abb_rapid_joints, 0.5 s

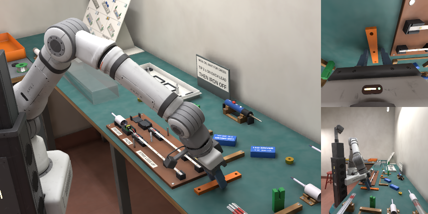R joints 122 36 87 26 48 -75, -223 -579 16, 17 -34 -93, 90 44 0, 37. Torso joints 305. Base. Camera -1293 -430 761, 90 -1 -43, -5 -100 -8
MoveAbsJ [122.5,36.4,86.9,25.9,48.0,-74.8], vmax, fine, tool0;
g_MoveTo 36.9;
Set_torso [305.1];
Set_base [0.0,0.0,0.0];

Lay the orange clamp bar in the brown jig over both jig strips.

g_MoveTo 1.6;
Set_base [-0.1,0.0,0.0];
